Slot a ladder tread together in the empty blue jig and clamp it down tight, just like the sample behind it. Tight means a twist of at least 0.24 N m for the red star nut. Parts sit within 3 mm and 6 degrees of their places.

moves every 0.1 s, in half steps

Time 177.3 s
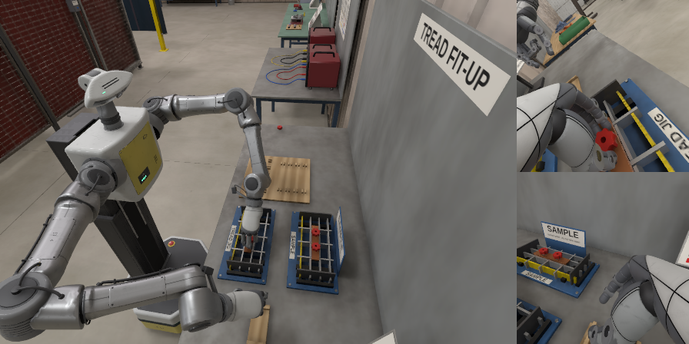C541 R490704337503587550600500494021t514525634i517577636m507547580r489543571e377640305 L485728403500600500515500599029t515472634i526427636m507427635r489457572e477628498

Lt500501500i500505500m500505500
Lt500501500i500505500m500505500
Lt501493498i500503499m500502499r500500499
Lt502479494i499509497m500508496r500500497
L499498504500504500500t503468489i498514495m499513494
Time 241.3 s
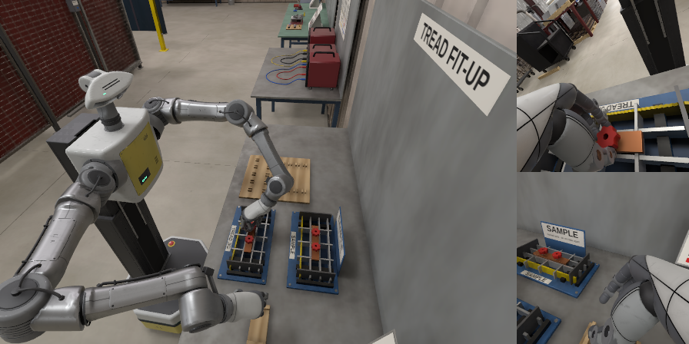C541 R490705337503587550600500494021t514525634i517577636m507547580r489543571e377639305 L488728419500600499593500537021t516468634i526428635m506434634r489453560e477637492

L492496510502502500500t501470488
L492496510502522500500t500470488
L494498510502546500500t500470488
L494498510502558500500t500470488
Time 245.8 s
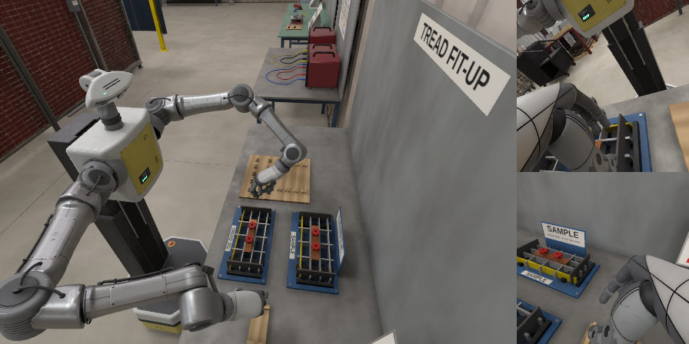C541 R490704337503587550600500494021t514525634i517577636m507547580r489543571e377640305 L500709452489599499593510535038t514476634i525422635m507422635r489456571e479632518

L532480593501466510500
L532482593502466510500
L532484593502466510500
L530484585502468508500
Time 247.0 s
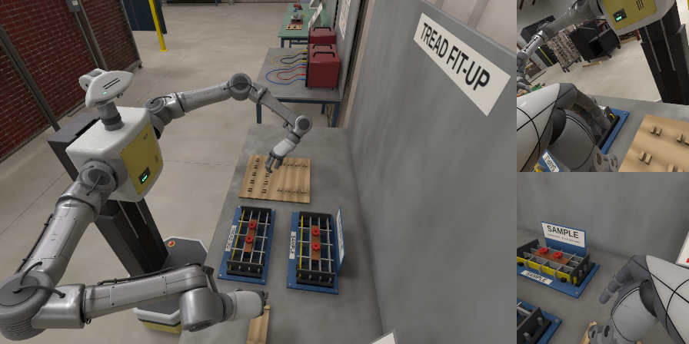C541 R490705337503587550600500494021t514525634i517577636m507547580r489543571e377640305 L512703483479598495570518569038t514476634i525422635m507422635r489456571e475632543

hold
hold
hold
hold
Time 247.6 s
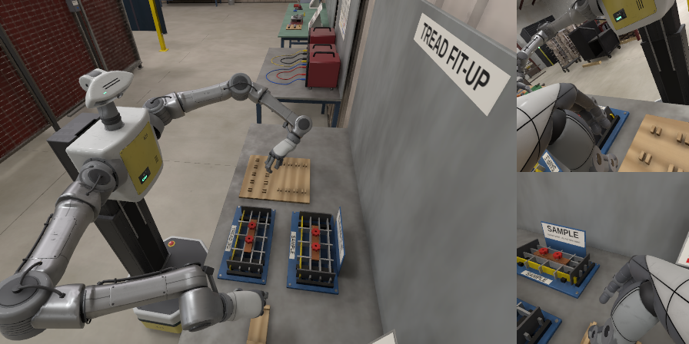C541 R490704337503587550600500494021t514525634i517577636m507547580r489543571e377640305 L512703483479598495570518569038t514476634i525422635m507422635r489456571e475632543

done
